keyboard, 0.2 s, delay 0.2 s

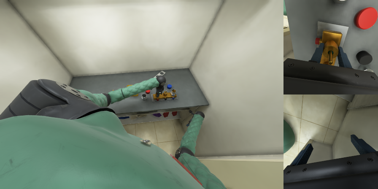R 568 1100 352, 0 100 0, 78 0 62, 110. L 161 813 555, -1 100 0, -5 0 100, 39. Base. Head 34 55. Camera 1677, 0 83 56, 100 0 0

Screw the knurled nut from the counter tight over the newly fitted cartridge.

L> e19 x39
